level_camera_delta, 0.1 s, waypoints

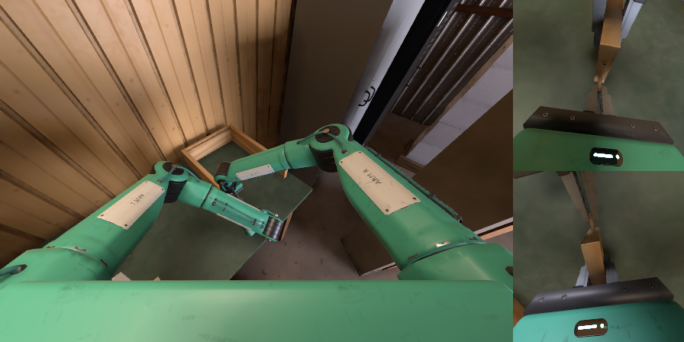R -112 706 400, 1 100 1, -72 1 -70, 22. L -52 743 340, -50 70 50, 71 1 70, 6. Base. Head 0 50. Camera 1574, 0 77 64, 100 0 0

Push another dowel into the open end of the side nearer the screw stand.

R502500498500499501478 L496500503500499500494 B500500500
